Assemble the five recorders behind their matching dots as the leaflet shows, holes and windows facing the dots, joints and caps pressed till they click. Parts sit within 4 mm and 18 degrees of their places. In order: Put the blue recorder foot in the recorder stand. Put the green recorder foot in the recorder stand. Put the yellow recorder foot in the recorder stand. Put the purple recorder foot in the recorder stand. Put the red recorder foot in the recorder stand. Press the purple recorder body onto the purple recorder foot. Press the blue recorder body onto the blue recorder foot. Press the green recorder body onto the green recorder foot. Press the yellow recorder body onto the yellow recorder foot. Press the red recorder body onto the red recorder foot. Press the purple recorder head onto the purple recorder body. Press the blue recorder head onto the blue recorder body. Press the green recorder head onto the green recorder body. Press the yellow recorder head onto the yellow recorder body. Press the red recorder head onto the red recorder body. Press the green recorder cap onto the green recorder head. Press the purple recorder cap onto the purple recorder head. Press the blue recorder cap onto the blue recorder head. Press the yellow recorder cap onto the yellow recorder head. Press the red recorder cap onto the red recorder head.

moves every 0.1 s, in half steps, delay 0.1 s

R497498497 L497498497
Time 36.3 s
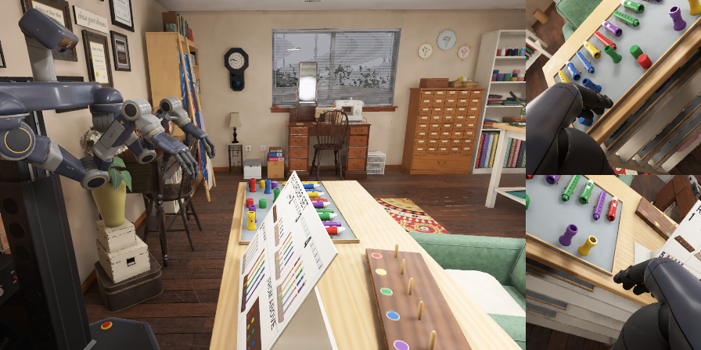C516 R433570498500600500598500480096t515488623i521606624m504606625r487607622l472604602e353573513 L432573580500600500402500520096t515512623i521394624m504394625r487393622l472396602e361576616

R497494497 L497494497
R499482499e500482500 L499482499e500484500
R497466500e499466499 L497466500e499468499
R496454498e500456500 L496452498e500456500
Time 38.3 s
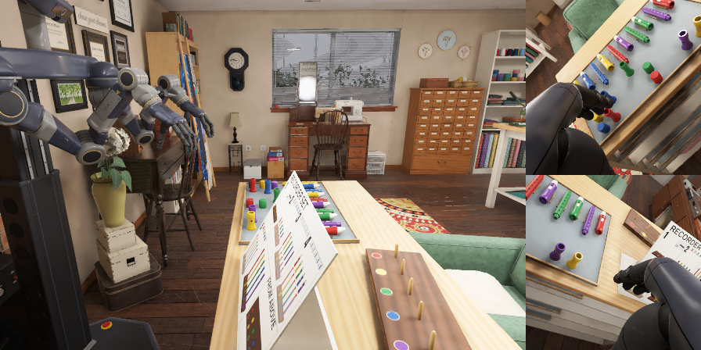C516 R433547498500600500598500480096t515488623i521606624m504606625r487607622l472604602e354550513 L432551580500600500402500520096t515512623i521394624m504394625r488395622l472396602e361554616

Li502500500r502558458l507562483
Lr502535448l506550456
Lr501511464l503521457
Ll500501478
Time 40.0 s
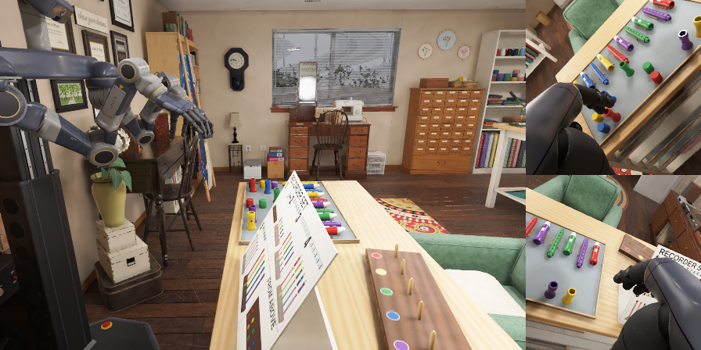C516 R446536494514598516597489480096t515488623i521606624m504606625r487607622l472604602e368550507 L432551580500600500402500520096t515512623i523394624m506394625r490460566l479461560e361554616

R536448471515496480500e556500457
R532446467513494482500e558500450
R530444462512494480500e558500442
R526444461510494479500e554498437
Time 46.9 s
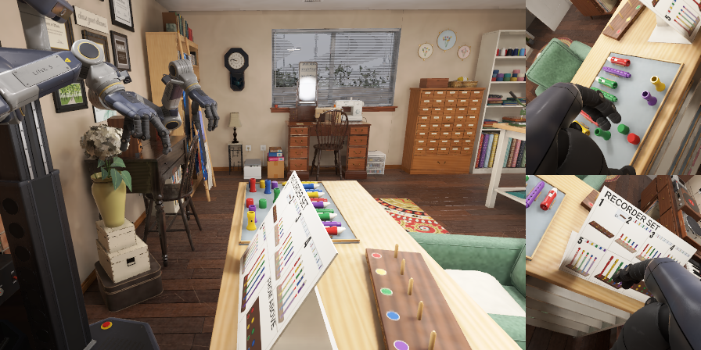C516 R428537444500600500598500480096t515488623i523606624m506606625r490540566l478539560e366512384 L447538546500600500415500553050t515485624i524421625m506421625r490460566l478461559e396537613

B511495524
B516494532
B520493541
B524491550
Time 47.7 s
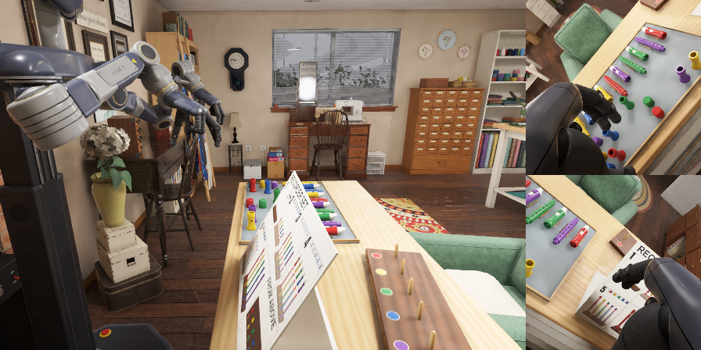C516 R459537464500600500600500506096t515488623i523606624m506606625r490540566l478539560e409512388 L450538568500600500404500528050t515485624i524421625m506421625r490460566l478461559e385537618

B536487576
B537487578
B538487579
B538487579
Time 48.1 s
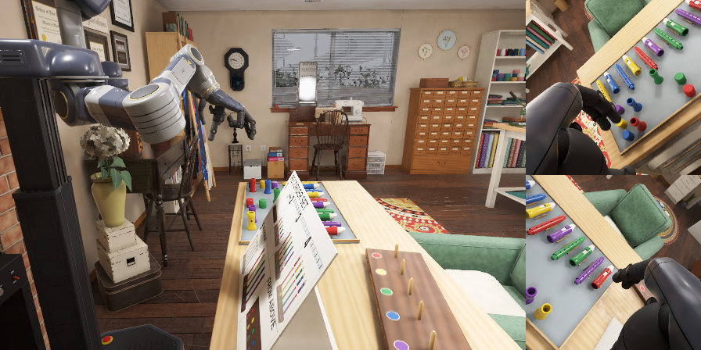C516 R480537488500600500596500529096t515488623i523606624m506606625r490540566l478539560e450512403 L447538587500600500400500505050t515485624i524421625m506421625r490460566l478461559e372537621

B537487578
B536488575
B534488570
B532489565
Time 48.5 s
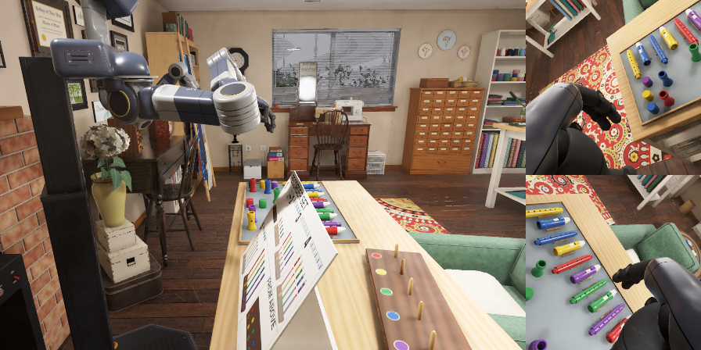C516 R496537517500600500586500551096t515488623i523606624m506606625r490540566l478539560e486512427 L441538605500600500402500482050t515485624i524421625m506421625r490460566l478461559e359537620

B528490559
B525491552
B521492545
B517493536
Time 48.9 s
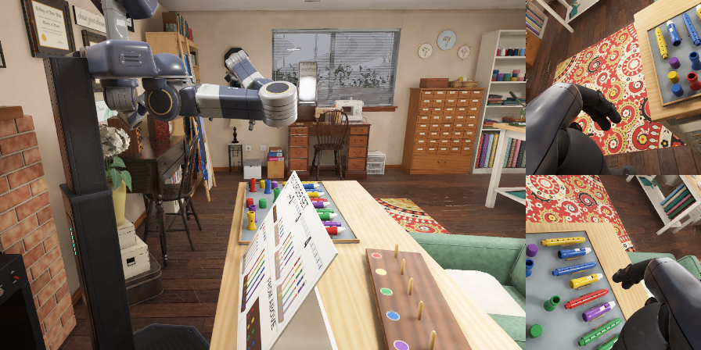C516 R503537540500600500576500565096t515488623i523606624m506606625r490540566l478539560e510511451 L433539617500600500406500465050t515485624i524421625m506421625r490460566l478461559e350537618

B513495527
B508497517
B503498508
hold
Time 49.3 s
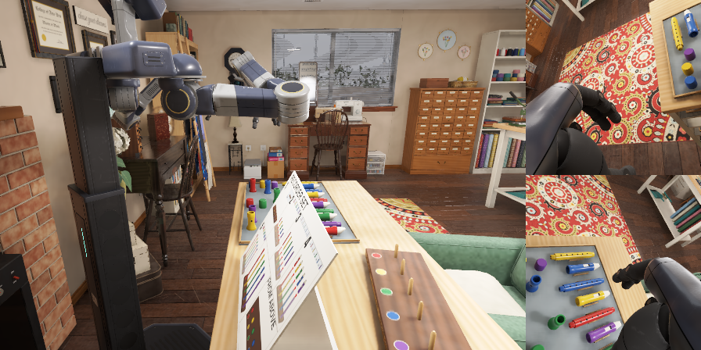C516 R505537550500600500571500570096t515488623i523606624m506606625r490540566l478539560e520511464 L429539622500600500409500458050t515485624i524421625m506421625r490460566l478461559e345537616

hold
hold
hold
hold
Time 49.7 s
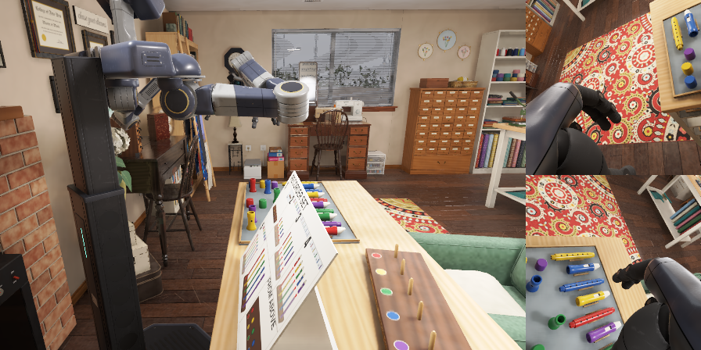C516 R504537549500600500571500570096t515488623i523606624m506606625r490540566l478539560e520511465 L429538622500600500409500458050t515485624i524421625m506421625r490460566l478461559e345537616

hold
hold
hold
R500518511500504500500t500506501i500490501m500493500
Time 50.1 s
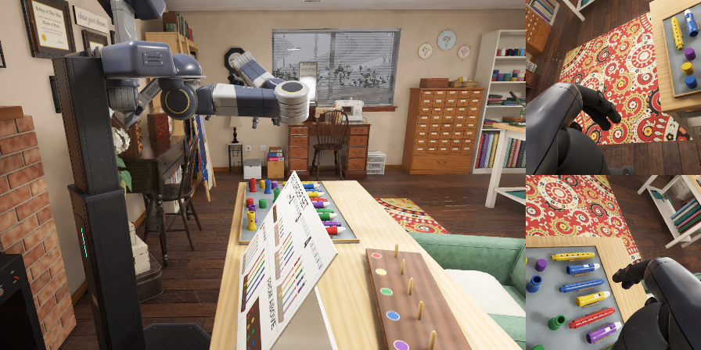C516 R504537550500600500571500570096t515488623i523606624m506606625r490540566l478539560e520512465 L429539622500600500409500458050t515485624i524421625m506421625r490460566l478461559e345537616

R501538530500510500500t500512501i500485501m500488500
R502558545500522500500t500512501i501487500m500488500 L500500500
R502572557500532500500t500513500i501489500m500488500
R501582565500538500500t500512500i500488500m500488500e497522589
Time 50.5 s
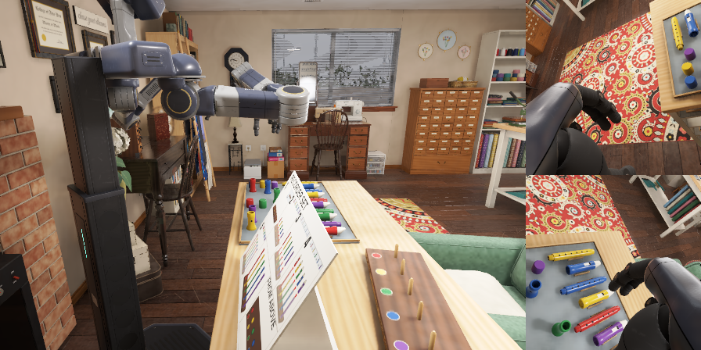C516 R505547557500600500579500561076t515500624i524590625m506594625r490540566l478539560e521514472 L429538622500600500409500458050t515485624i524421625m506421625r490460566l478461559e345537616

R501588568501542499500t500513500i500495500m500488500e488528597
R500592566501544499500t500505500i500495500m500495500e481536596
R501594565501544499500t500504500i500497500m500495500e473542593
R503594564501542499500t500499500i500499500m500499500e463546591
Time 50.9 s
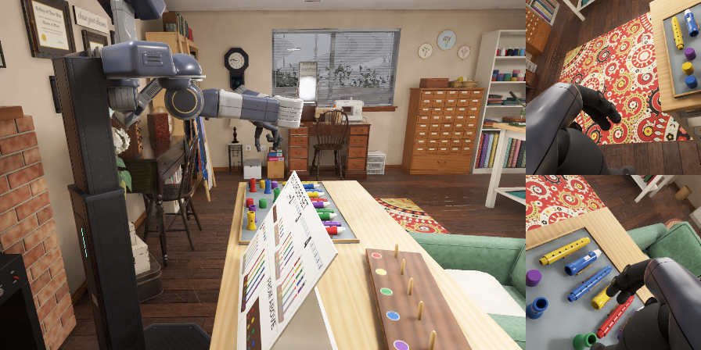C516 R506567573499600500594501534053t515512624i524581625m506582625r490540566l478539560e519520492 L429539622500600500409500458050t515485624i524421625m506421625r490460566l478461559e345537616

R502594559501542499500t500509499i500496499m500495499r500500498l501500499e456550584
R502590548501538499500t500502500i500499500m501498500r500500499l501500500e456544570
R502580534500532500500t500507500i500495500m500496500l500500499e459538553
R502562517500522500500t500498500i500501500m500501500r500500501l500500501e470532532
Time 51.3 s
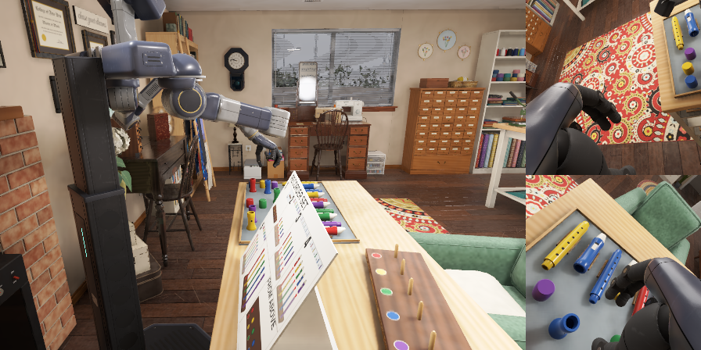C516 R507587585500600500600500504045t515517624i524578625m506578625r490540565l479539559e510530510 L429539622500600500409500458050t515485624i524421625m506421625r490460566l478461559e345537616

R500544506501512499500i500501500m500501500e481520518
R500524500
hold
hold
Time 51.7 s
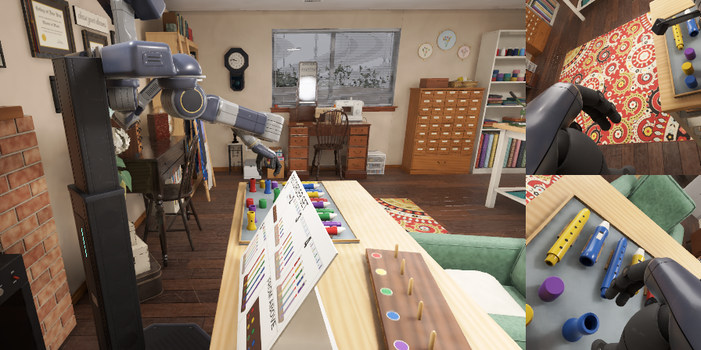C516 R507596587501600500600499496047t515516624i524578625m506578625r490540566l479539560e506535515 L429539622500600500409500458050t515485624i524421625m506421625r490460566l478461559e345537616

hold
R501514501501500501500t500505500i500495500m500495500
R503530506
R501536504i500495500m500495500
R500534500t500504500i500495500m500495500l500500499
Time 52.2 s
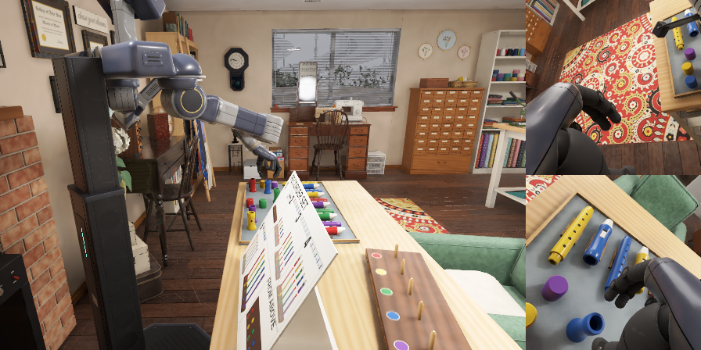C516 R507599588500600500600500496040t515519624i524574625m506574625r490540566l479539560e505537515 L429539622500600500409500458050t515485624i524421625m506421625r490460566l478461559e345537616

R499526496i500496500m500495500
R500516497t500503500i500496500m500495500
R500508497t500503500i500496500m500495500
R500504497t500504500i500496500m500495500
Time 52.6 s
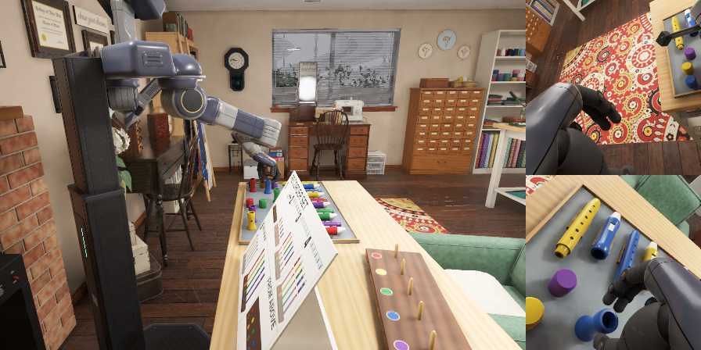C516 R507605589500600500600500496031t515523624i524569625m506568625r490540566l479539559e503540515 L429539622500600500409500458050t515485624i524421625m506421625r490460566l478461559e345537616

R500502497t500504500i500495500m500495500
Rt500504500i500495500m500495500
Rt500504500i500495500m500495500
Rt500502500i500499500m500499500
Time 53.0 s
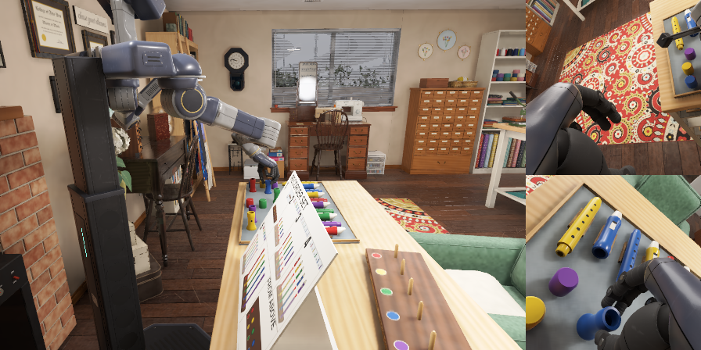C516 R507606589500600500600500496021t515526624i524563625m506562625r490540566l479539559e503540515 L429539622500600500409500458050t515485624i524421625m506421625r490460566l478461559e345537616

R499496496t500509498i499497499m500497498r500501498l500500499
Rt501516496i499494498m500494497r500500497l501500497
R500490497t501517495i499492497m500493496r500500497
R500482497t501518495i499490497m499491497r500500497l501501497
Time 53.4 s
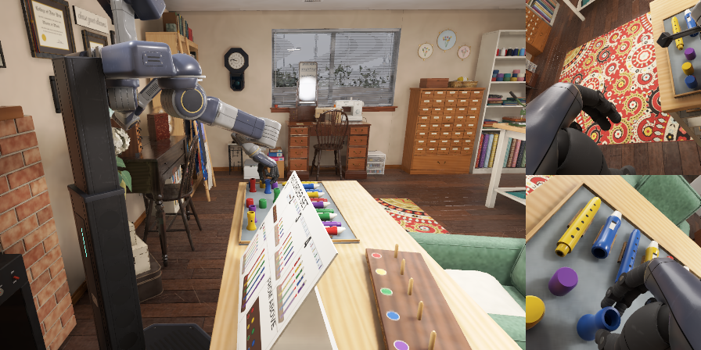C516 R507605588500600500600500496019t515528624i524563626m506561625r490540564l479539558e503540515 L429539622500600500409500458050t515485624i524421625m506421625r490460566l478461559e345537616

R500468497t501517495i498490497r500500497e507482502
R500454497r500500497l500500498e510474504
R501440499r500500497l500500498e511474500
R500436497e511472500
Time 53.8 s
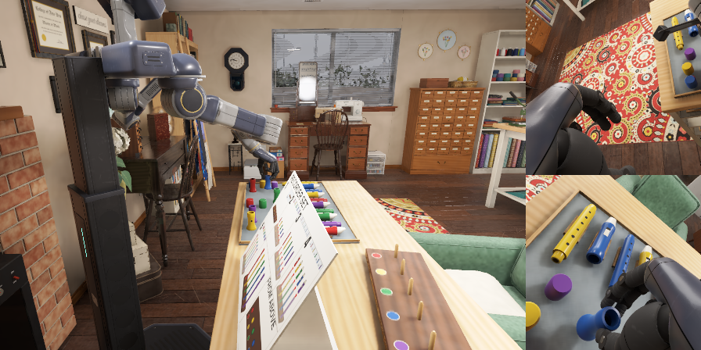C516 R507599588500600500600500496018t515528624i524562625m506560625r490540561l479540555e505536515 L429539622500600500409500458050t515485624i524421625m506421625r490460566l478461559e345537616

R500446497r500501497l500501498
R500462497
R500480497
R500492497r499501499l500501499
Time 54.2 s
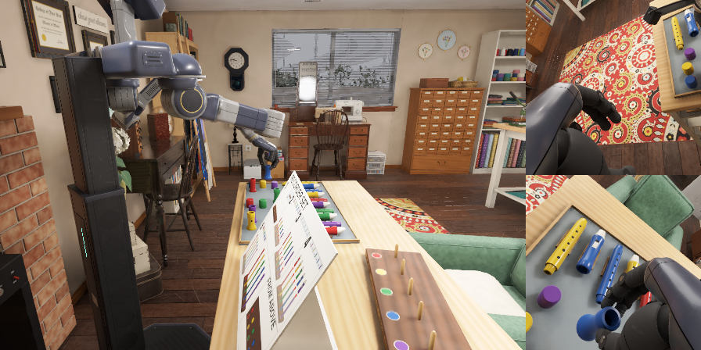C516 R507588589500600500600500496018t515528624i524562625m505560625r490541558l479540552e506532515 L429539622500600500409500458050t515485624i524421625m506421625r490460566l478461559e345537616

hold
hold
Rr500501499
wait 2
R502500496
hold
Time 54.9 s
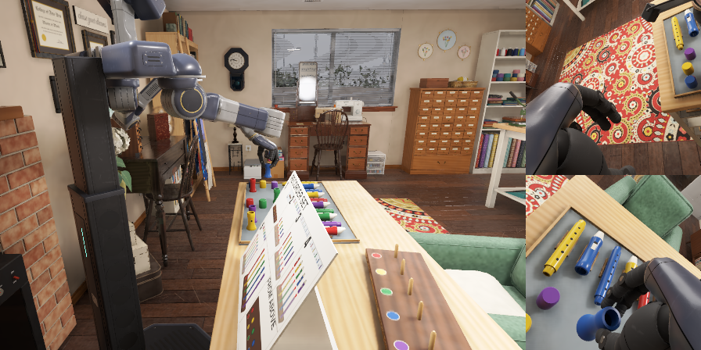C516 R507587589500600500600500496018t515528624i524562625m505560625r490542556l478541551e507531516 L429539622500600500409500458050t515485624i524421625m506421625r490460566l478461559e345537616

hold
hold
R509498475
R521496452
R534496429e535500433
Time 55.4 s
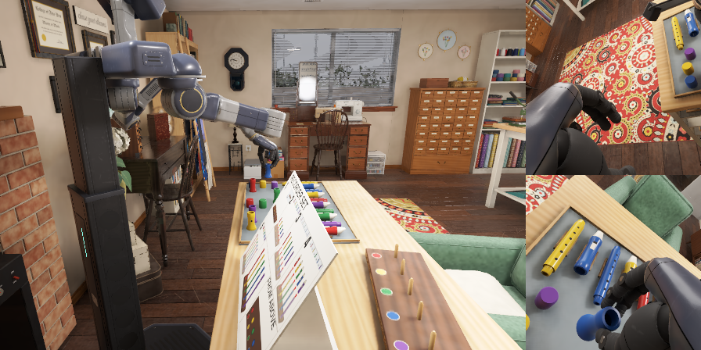C516 R508587587500600500600500496018t515528624i524562625m505560625r490542556l478541551e508532513 L429539622500600500409500458050t515485624i524421625m506421625r490460566l478461559e345537616

R546498409e539500413
R554500398e536502396
R557502392e529500386
R557500389e519498382
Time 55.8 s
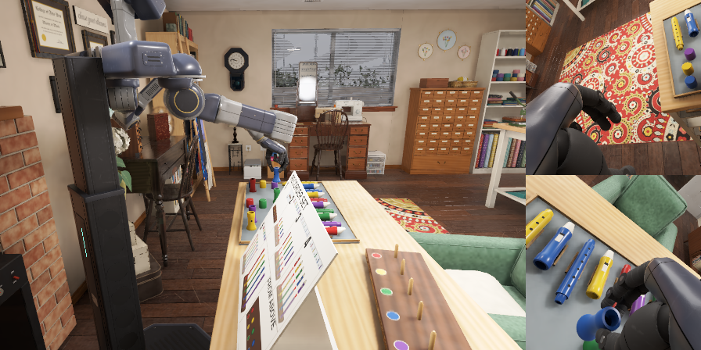C516 R517587568500600501600500496018t515528624i524562625m505560625r490542556l478541551e515532495 L429538622500600500409500458050t515485624i524421625m506421625r490460566l478461559e345537616

R557500389e510494380
R556500391e500490381
R557498389e488488381
R557498389e478484382
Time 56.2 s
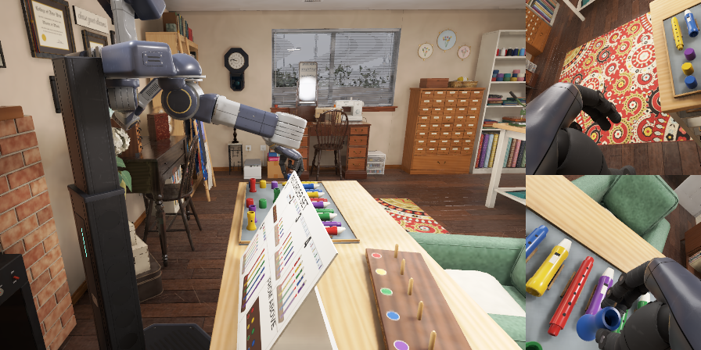C516 R530587544500600501600500496018t515528624i524562625m505560625r490542556l478541551e518531467 L429539622500600500409500458050t515485624i524421625m506421625r490460566l478461559e345537616

R556498391e470480388
R555498389e460482394
R555496389e453480401
R555496389496504504500e455476418
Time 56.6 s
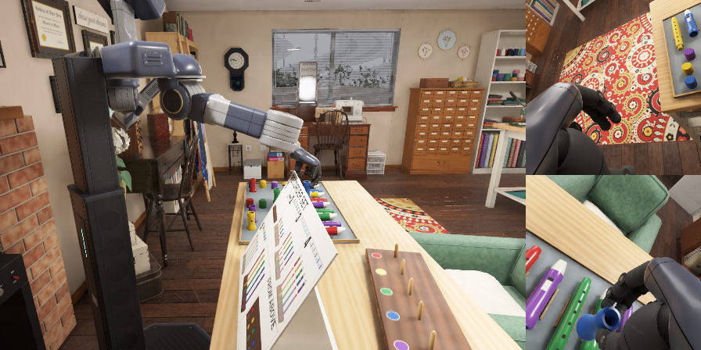C516 R543587520500600500600500496018t515528624i524562625m505560625r490542556l478541551e510527442 L429538622500600500409500458050t515485624i524421625m506421625r490460566l478461559e345537616

R555494389493508507500e460472436
R552494389491514511500e467474451
R552494389491518514500e474476464
R550494388495520515500e475478468
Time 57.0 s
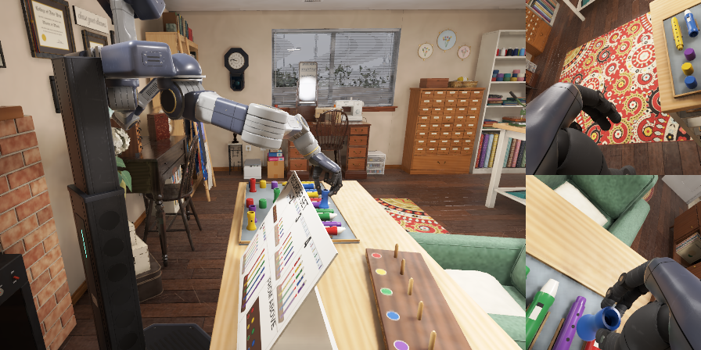C516 R554586495494600496599506490018t515528624i524562625m505560625r490542556l478541551e501522427 L429538622500600500409500458050t515485624i524421625m506421625r490460566l478461559e345537616

R549494386498520516500e475482471
R545492385500522514500e479488478
R543492383503524511500e479496481
R539492382504524510500e482498484
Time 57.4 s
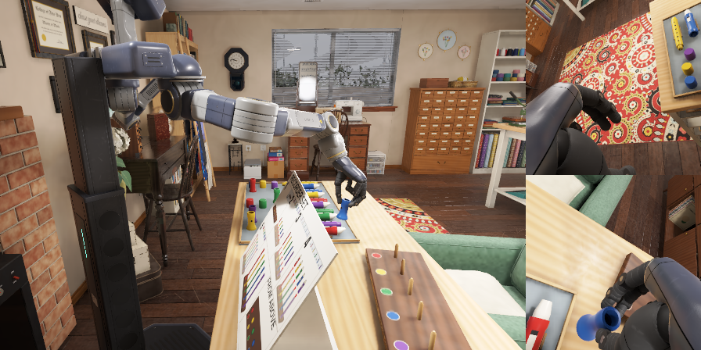C516 R565585470481598496595517475017t515528624i524562625m505560625r490542556l478541551e496518421 L429538622500600500409500458050t515485624i524421625m506421625r490460566l478461559e345537616

R536494382507526507500e485498487
R535492380506526503500e487502490
R532492380506526500500e490504493
R527494380506528497500e487506493
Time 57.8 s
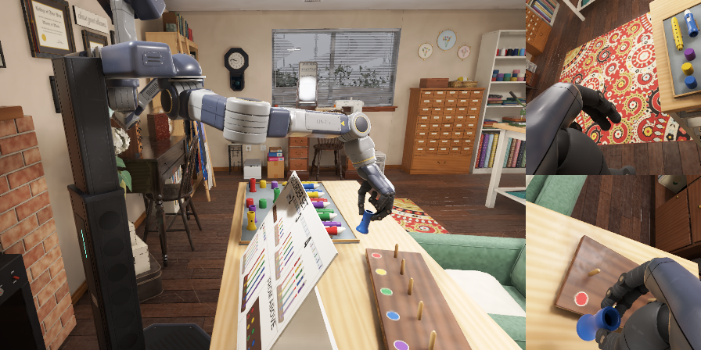C516 R573584444476597505587524458017t515528624i524562625m505560625r490542556l478541551e492518417 L429538622500600500409500458050t515485624i524421625m506421625r490460566l478461559e345537616

R522492379504530493500e490502493
R518494380502530487500e489502491
R514494379497530486500
R507498380493530484500
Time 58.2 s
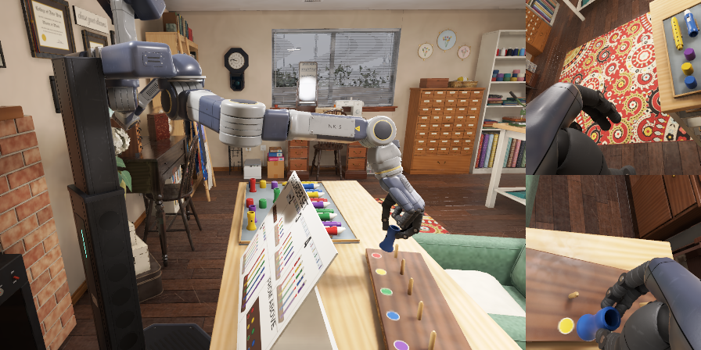C516 R579583418482597514577523441017t515528624i524562625m505560625r490542556l478541551e489518416 L429538622500600500409500458050t515485624i524421625m506421625r490460566l478461559e345537616

R502502384492528483500
R498508397489526483500
R495514414489522486500e493506496
R494522442493514490500
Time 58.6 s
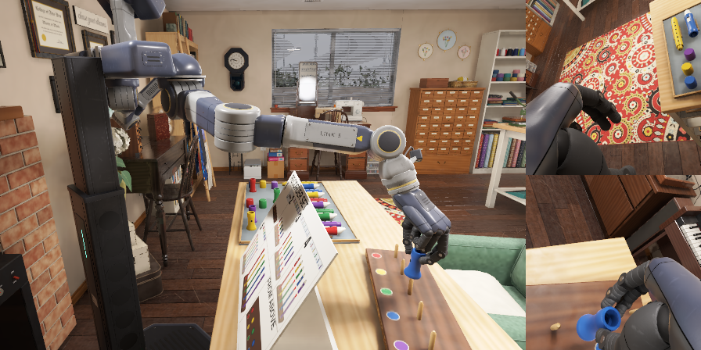C516 R581584392496599511565511424017t515528624i524562625m505560625r490542556l478541551e487521414 L429538622500600500409500458050t515485624i524421625m506421625r490460566l478461559e345537616

R495522466496506496500
R495516486
hold
R497498500
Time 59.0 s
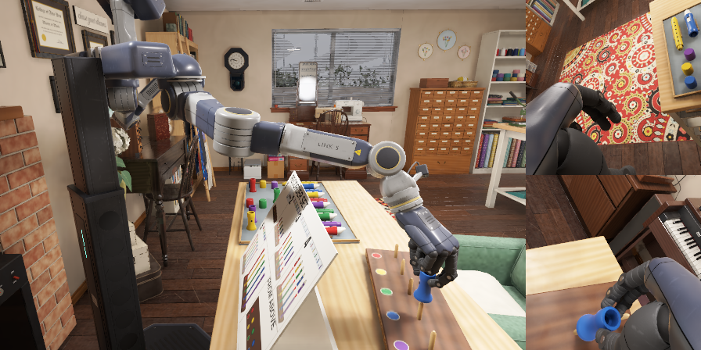C516 R580588383501600508560506420017t515528624i524562625m505560625r490542556l478541551e487523415 L429538622500600500409500458050t515485624i524421625m506421625r490460566l478461559e346537616

hold
R499496501499500499500
R497500506492498497500
R496504510486498497500
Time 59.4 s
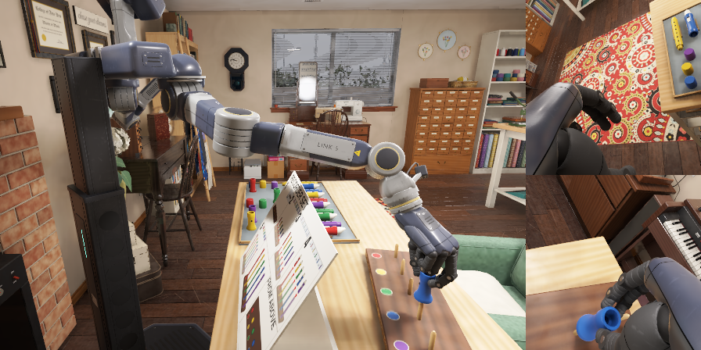C516 R580588383501600506560504420017t515528624i524562625m505560625r490542556l478541551e487523415 L429538622500600500409500458050t515485624i524421625m506421625r490460566l478461559e346537616

R494510508489500500500
R496514501
R497520500
R497524500
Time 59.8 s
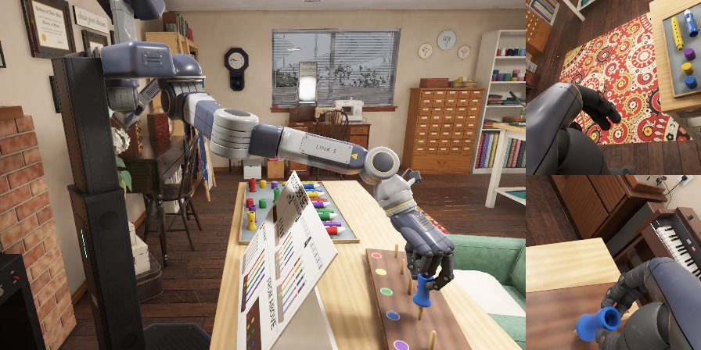C516 R580591384502600500560499420017t515528624i524562625m505560625r490542556l478541551e486524414 L429538622500600500409500458050t515485624i524421625m506421625r490460566l478461559e346537616

R497528500
R497528500
R497524500
R497520500
